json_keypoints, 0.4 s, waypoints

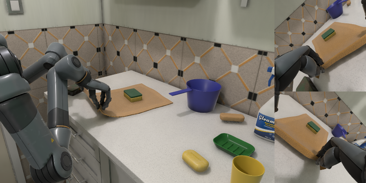R 425 -107 976, 4 -2 -100, 98 -18 5, 1, tips 16 35 125, 24 52 125, 6 53 125, -13 48 121. L 464 112 975, 4 -1 -100, -99 17 -4, 1, tips 16 -36 124, 24 -53 124, 6 -54 125, -13 -48 121. Camera 8 -839 1398, 59 70 -40, 76 -64 0
{"right": {"points": [419.8, -104.6, 1095.5, 414.5, -105.5, 975.2, 435.3, -109.3, 976.2], "thumb": [16.0, 34.7, 124.6], "index": [23.9, 51.9, 125.3], "middle": [5.6, 53.0, 125.4], "ring": [-12.6, 47.5, 121.2]}, "left": {"points": [459.7, 112.5, 1094.5, 453.5, 113.5, 974.2, 474.3, 110.0, 975.0], "thumb": [15.6, -36.2, 123.8], "index": [24.0, -53.2, 124.1], "middle": [5.6, -54.2, 125.3], "ring": [-12.7, -48.0, 120.6]}}

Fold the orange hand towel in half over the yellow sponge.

{"right": {"points": [468.2, -113.5, 1148.7, 463.4, -114.6, 1028.4, 483.0, -118.3, 1029.3], "thumb": [21.1, 72.1, 107.0], "index": [22.0, 30.7, 115.5], "middle": [5.6, 41.2, 118.9], "ring": [-13.1, 47.9, 120.4]}, "left": {"points": [507.6, 104.8, 1145.7, 502.8, 105.2, 1025.4, 522.5, 101.8, 1026.3], "thumb": [21.2, -70.0, 107.6], "index": [22.3, -35.8, 115.8], "middle": [5.6, -42.3, 119.5], "ring": [-12.2, -48.2, 121.3]}}
